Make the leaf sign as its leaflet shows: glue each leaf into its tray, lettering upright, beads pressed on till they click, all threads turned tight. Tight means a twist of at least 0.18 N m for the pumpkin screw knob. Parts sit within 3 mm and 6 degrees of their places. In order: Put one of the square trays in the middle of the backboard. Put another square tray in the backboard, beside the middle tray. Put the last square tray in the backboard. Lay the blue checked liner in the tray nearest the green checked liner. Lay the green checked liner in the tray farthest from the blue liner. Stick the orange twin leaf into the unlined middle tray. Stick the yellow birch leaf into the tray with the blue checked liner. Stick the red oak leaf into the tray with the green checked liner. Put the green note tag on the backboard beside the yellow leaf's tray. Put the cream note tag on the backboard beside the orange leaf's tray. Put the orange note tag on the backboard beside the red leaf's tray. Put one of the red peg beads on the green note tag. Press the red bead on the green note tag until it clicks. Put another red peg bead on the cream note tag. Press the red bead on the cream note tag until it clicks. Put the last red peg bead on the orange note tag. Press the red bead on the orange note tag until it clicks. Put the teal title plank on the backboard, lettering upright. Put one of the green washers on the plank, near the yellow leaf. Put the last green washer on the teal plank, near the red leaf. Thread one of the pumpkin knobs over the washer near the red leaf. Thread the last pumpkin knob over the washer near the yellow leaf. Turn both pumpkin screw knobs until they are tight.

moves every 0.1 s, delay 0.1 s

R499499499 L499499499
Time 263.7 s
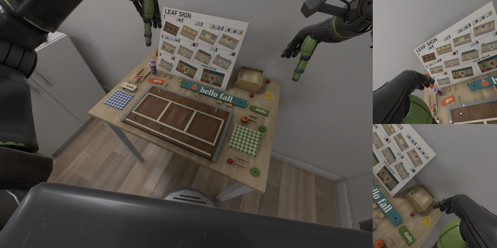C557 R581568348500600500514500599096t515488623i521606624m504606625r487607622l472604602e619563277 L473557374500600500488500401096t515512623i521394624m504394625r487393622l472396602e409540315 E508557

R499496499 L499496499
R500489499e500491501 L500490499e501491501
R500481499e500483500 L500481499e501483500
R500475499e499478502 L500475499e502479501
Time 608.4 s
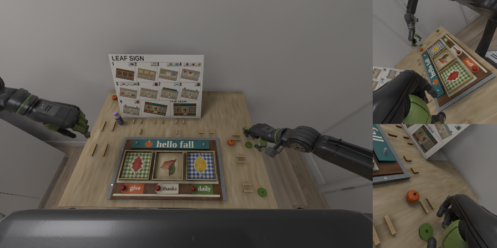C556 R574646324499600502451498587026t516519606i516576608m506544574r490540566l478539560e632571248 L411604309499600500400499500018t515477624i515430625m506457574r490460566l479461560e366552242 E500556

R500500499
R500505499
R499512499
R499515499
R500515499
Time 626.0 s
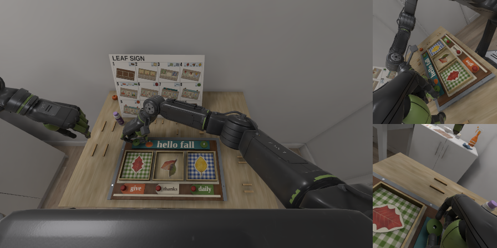C556 R446645322498597476400498500017t517525607i517568608m506545564r490541558l479540553e539591305 L412604308500600500400500500018t515477624i515430625m506457574r490460566l479461560e367552241 E500556

R501501500497500500500e495496501
R501502499498500501500e496496502
R501502499e497497501
R501501499e497499500
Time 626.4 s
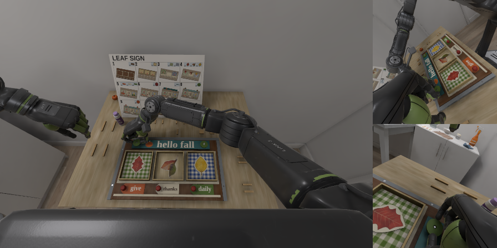C556 R446646322498596473400498500017t517525607i517568608m506545564r490541558l479540553e538590305 L412604308500600500400500500018t515477624i515430625m506457574r490460566l479461560e367552241 E500556

hold
hold
hold
R501503499
R501506499
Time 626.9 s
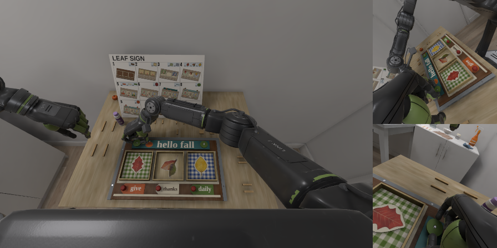C556 R446646322498596473400498500017t517525607i517568608m506545564r490541558l479540553e538590305 L412604308500600500400500500018t515477624i515430625m506457574r490460566l479461560e367552241 E500556

R501504499
hold
hold
Rt500502499i501496498l500501499
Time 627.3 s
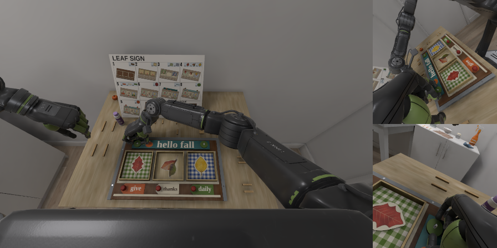C556 R446648322498596473400498500017t517525607i517568608m506545564r490541558l479540553e538591305 L412604308500600500400500500018t515477624i515430625m506457574r490460566l479461560e367552241 E500556

Rt500501500i500499500l500501500
Rt500499500i500501500l500499500
Rt499496500i499503500l500499500
Rt499494500i499506500
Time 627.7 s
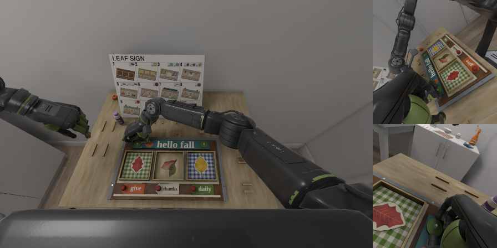C556 R446648322498596473400498500019t517523607i517569608m506545564r490542558l478540553e538591305 L412604308500600500400500500018t515477624i515430625m506457574r490460566l479461560e367552241 E500556

Rt499496500m500499504r500500503l500500503
Rt500499500m500499507r500500504
Rm500499507r500499503l501500502
Rm500500505r500500502l501500502
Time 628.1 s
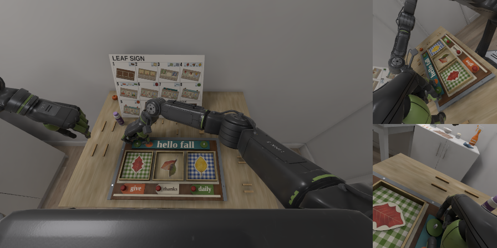C556 R446648322498596473400498500024t516520607i516574608m506544571r490541561l478540555e538591305 L412604308500600500400500500018t515477624i515430625m506457574r490460566l479461560e367552241 E500556

Rm500500503r500500502
Rm500500502r500500502l500500502
Rr500500502l500500502
Rm500500501r500500502
Rr500500502
R501498499l501500501
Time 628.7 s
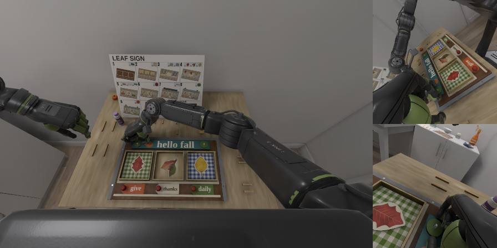C556 R446648322498596473400498500024t516520607i516574608m506543574r490541565l478540558e538591305 L412604308500600500400500500018t515477624i515430625m506457574r490460566l479461560e367552241 E500556

R501493499r500499501
R501486499l501499501e501490506
R501479499e503483510
R501475499e503483510
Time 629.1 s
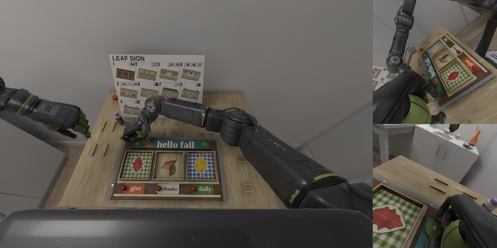C556 R446643322498596473400498500024t516520607i516574608m506543574r490540566l479539560e539587307 L412604308500600500400500500018t515477624i515430625m506457574r490460566l479461560e367552241 E500556

R501478499
R502484499
R501491499
R501496499
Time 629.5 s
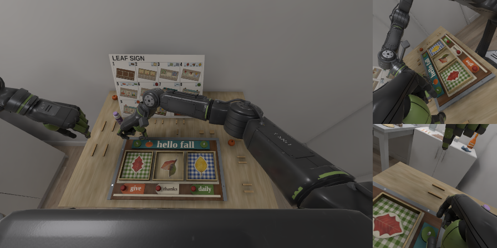C556 R446636322498596473400498501024t516520607i516574608m506543574r490540566l479539560e541583309 L412604308500600500400500500018t515477624i515430625m506457574r490460566l479461560e367552241 E500556

hold
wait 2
Lt500503501i501495501m500500504
Lt500514502i500483502m499495523
Lt500526501i506473501m498472544
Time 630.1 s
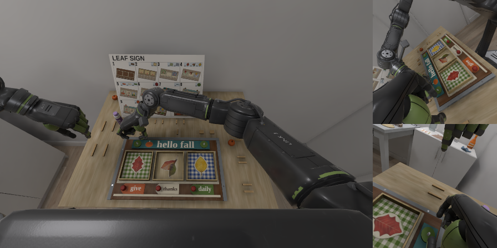C556 R446636322498596473400498500024t516520607i516574608m506543574r490540566l479539560e541583309 L412604308500600500400500500027t515482625i515423627m507457582r490460566l479461560e367552241 E500556

Lt500528499i508473498m498451544
Lt500521497i506482497m499451525
Li504492498m503464506
Lm502481499
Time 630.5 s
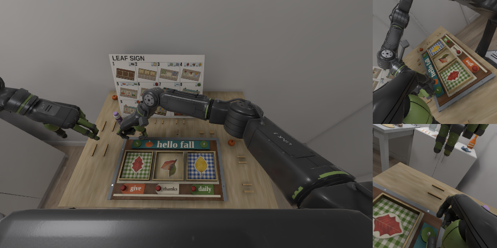C556 R446636322498596473400498500024t516520607i516574608m506543574r490540566l479539560e541583309 L412604308500600500400500500096t515510624i523395624m505402626r490460566l479461560e367552241 E500556

hold
R503498499 L501497499t500495501i500505501m500506500
R511496498 L501490499t500489501i500512501m500512500
R523494497501500499500 L501482499t500485501i500513500m500512500
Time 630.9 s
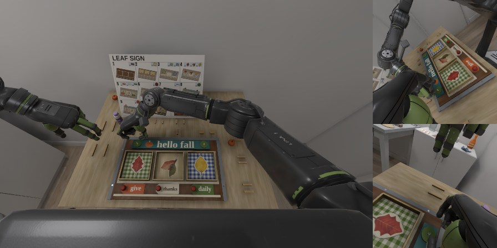C556 R448635322498596473400498500024t516520607i516574608m506543574r490540566l479539560e543583310 L412603308500600500400500500090t515506624i524401626m506402625r490460566l479461560e367551241 E500556

R537491495502500499500 L502475499t500488500i500511500m500512500
R547489494503500500500 L502474499t500489500i500511500m500512500
R552488493503500500500e552492502 L502484499t500488500i500512500m500512500
R552488493502500500500e551490498 L501497499t500497500i500501500m500501500
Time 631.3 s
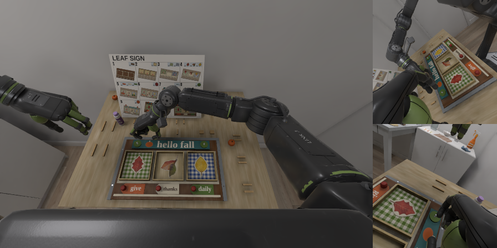C556 R466631320498597477400498501024t516520607i516574608m506543574r490540566l479539560e563581311 L412594308500600500400500500058t515490625i524417626m506417625r490460566l479461560e367551241 E500556

R552488494502500500500 Lt500493500i500502500m500502500r500499498l500500498
R552488494502500499500 Lt500497500i500504500m500504500r500499500l500501500
R553488493502500499500 Li500505500
R553487493502500499500 Lt500499500i500501500m500501500r500500501l500500501
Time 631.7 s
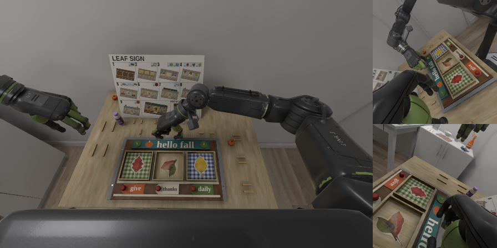C556 R489626317498598481400498501024t516520607i516574608m506543574r490540566l479539560e586578307 L412595308500600500400500500049t515485625i524421626m506421625r490459566l479461560e367551241 E500556

R553488493502500499500e546488480 Lt500493499i500502499m500503499r500500499l500499499
R553488493502499500500e544486477 Lt500498500i500502500m500502500r500501500l500499500
R553488494502499500500 Lt500501500i500501500m500501500
R552488494503500499500
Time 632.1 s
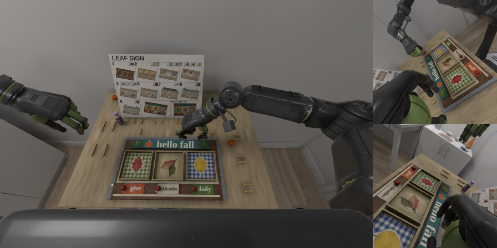C556 R512621315498599485400499501024t516520607i516574608m506543574r490540566l479539560e606572296 L411594308500600500400500500045t515482624i524423625m506423625r490460566l478460560e366551241 E500556

R553488493503500499500
R553488493502500500500
R553488494502500500500
R552488494502500499500
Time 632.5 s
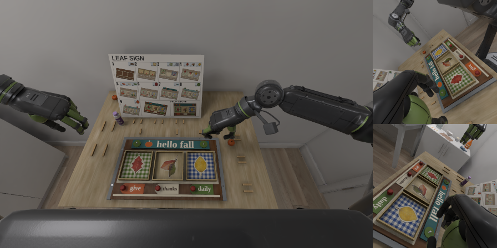C556 R535616312499599490400499501024t516520607i516574608m506543574r490540566l479539560e622566279 L411594309500600500400500500046t515484624i524423625m506422625r490460566l478460560e366551241 E500556

R552488494502500499500
R552489494502499499500
R553489493502499499500
R552488493503500499500
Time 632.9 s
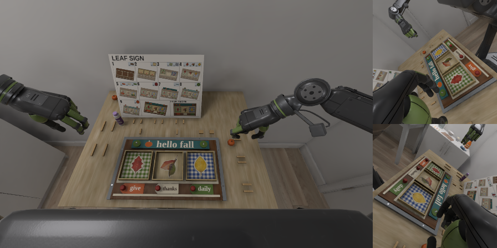C556 R558611310500600494400500501024t516520607i516574608m506543574r490540566l479539560e631560260 L411594309500600500400500500046t515484624i524423625m506422625r490460566l478460560e366551242 E500556

R552488494503500500500
R551489494502500500500
R549489494502500499500
R545490494502500499500 L500499499
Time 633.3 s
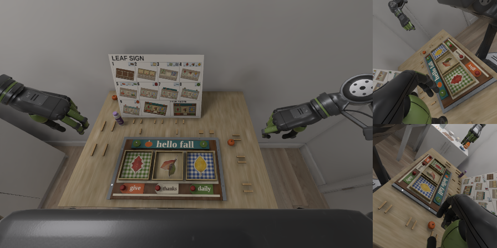C556 R580606308500600499400500501024t516520607i516574608m506543574r490540566l479539560e634553244 L411594309500600500400500500046t515484624i524423625m506422625r490460566l478460560e366551242 E500556

R534492496
R522494497501500499500
R511497499
R503499500500500500500
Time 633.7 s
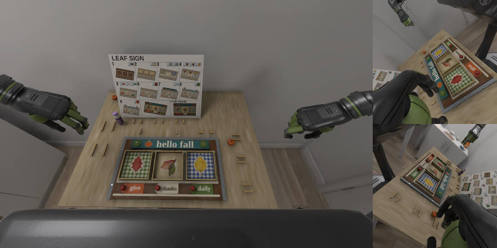C556 R591604306501600500400500501024t516520607i516574608m506543574r490540566l479539560e634550239 L411594309500600500400500500046t515484624i524423625m506422625r490460566l478460560e366551242 E500556

hold
hold
hold
R499499499
R498500499
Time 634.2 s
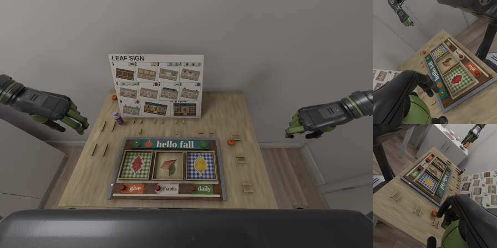C556 R591604306500600500400500501024t516520607i516574608m506543574r490540566l479539560e634550239 L411594309500600500400500500046t515484624i524423625m506422625r490460566l478460560e366551242 E500556

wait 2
R500499500
hold
B500501500
B500508500
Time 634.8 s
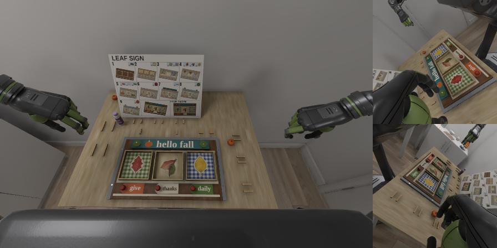C556 R591604307500600500400500501024t516520607i516574608m506543574r490540566l479539560e634550239 L411594309499600500400499500046t515484624i524423625m506422625r490460566l478460560e366551242 E500556

B500520500
B500534500
B500545500
B501551500
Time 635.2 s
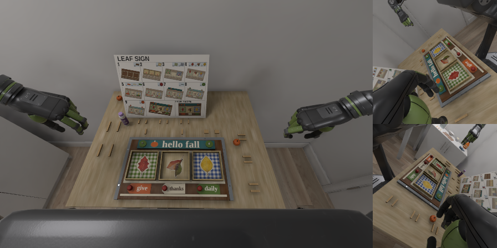C556 R589604307500600500400500501024t516520607i516574608m506543574r490540566l479539560e632550239 L410594309499600500400499500046t515484624i524423625m506422625r490460566l478460560e364551241 E500556

B501552501
B500549501
B500541500
B500528500
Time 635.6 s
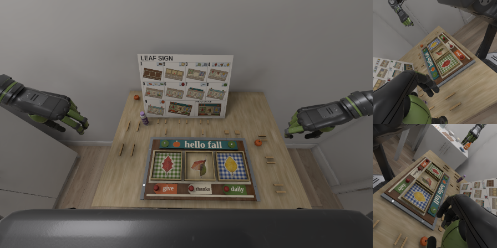C556 R591603307501600500400501501024t516520607i516574608m506543574r490540566l479539560e636550239 L412594309500600500400500500046t515484624i524423625m506422625r490460566l478460560e368551242 E500556

B500514500
hold
hold
hold
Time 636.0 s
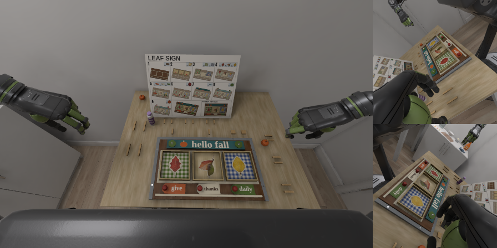C556 R592604307500600500400500501024t516520607i516574608m506543574r490540566l479539560e634550239 L412594309499600500400499500046t515484624i524423625m506422625r490460566l478460560e366551242 E500556

hold
hold
hold
hold
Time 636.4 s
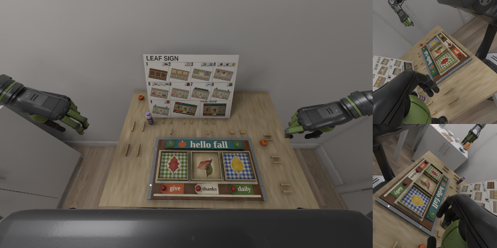C556 R591604307500600500400500501024t516520607i516574608m506543574r490540566l479539560e635550239 L411594309500600500400500500046t515484624i524423625m506422625r490460566l478460560e366551242 E500556

hold
L502500501
L503504509500497500500
L505509519500493500500
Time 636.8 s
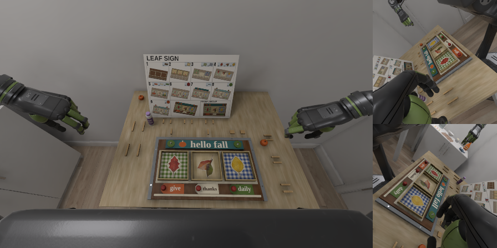C556 R591604307500600500400500501024t516520607i516574608m506543574r490540566l479539560e634550239 L411595310499600500400499498046t515484624i524423625m506422625r490460566l478460560e366552243 E500556

L508515531500489500500
L510520540500486500500
L512522545500485500500
L512523546501484500500
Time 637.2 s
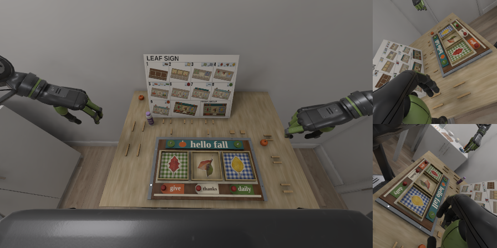C556 R591604307500600500400500501024t516520607i516574608m506543574r490540566l479539560e634550239 L416603327500600499402499479046t515484624i524423625m506422625r490460566l478460560e368557255 E500556

L513522546501484500500
L513522546501484500500
L512522546501484500500e514511532
L512522545501484500500
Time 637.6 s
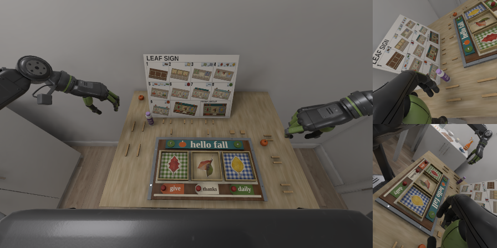C556 R591604307500600500400500501024t516520607i516574608m506543574r490540566l479539560e634550239 L421614347500600499410500456046t515484624i524423625m506422625r490460566l478460560e373563270 E500556

L512522546501483501500
L512523546501483501500
L512522546502484500500
L512522546502484500500
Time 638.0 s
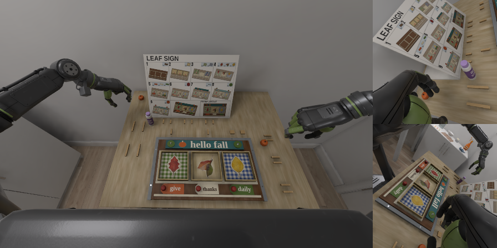C556 R591604306500600500400500501024t516520607i516574608m506543574r490540566l479539560e634550239 L426624368500600499424499435046t515484624i524423625m506422625r490460566l478460560e383569284 E500556

L512522546501484501500
L512522546501483501500e535507533
L512521545501484500500
L511520542501485500500
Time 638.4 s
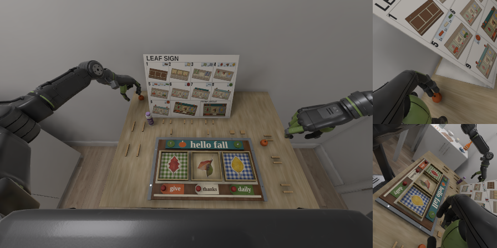C556 R591604306500600500400500501024t516520607i516574608m506543574r490540566l479539560e634550238 L432635388500600499442499419046t515484624i524423625m506422625r490460566l478460560e398573298 E500556

L508519529501490501500
L503516515502494501500
L500509505
L499502501
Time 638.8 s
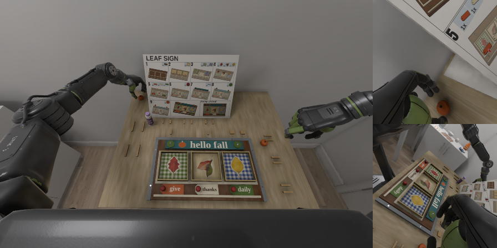C556 R591604306500600500400500501024t516520607i516574608m506543574r490540566l479539560e634550238 L434642396500600500451499413046t515484624i524423625m506422625r490460566l478460560e409577304 E500556

hold
hold
L498508499
L498517500
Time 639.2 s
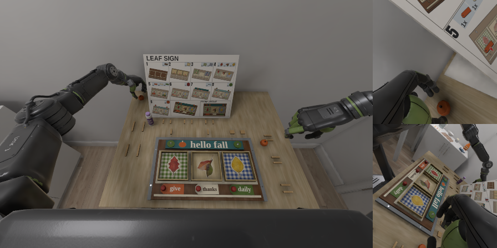C556 R591604306500600500400500501024t516520607i516574608m506543574r490540566l479539560e634550238 L434643397500600500450500413046t515484624i524423625m506422625r490460566l478460560e410577304 E500556

L498518499
L499512499
L499506499
hold
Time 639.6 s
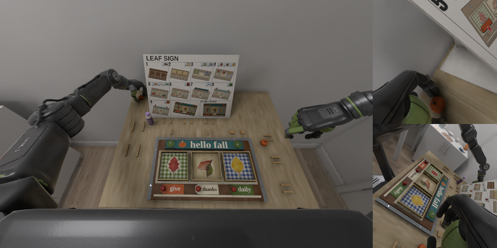C556 R591604306500600500400500501024t516520607i516574608m506543574r490540566l479539560e634550238 L433649397500600500450500413046t515484624i524423625m506422625r490460566l478460560e414580305 E500556

hold
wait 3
L498498498
hold
hold
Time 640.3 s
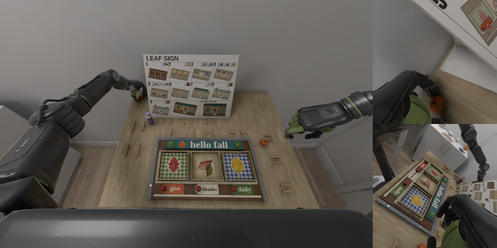C556 R591604306500600500400500501024t516520607i516574608m506543574r490540566l479539560e634550238 L433649397500600500451500413046t515484624i524423625m506422625r490460566l478460560e414580305 E500556

L500499499
hold
Lt500495500i500505500m500505500
hold
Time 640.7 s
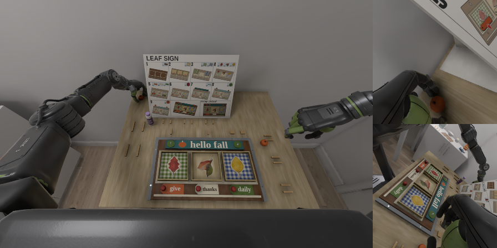C556 R591604306500600500400500501024t516520607i516574608m506543574r490540566l479539560e634550238 L433649397500600500450500413044t515483624i524424625m506424625r490460566l478460560e414580305 E500556

Li500505500m500505500
Lt500496500i500505500m500505500
Lt500496500i500505500m500505500
Lt500496500i500505500m501505500
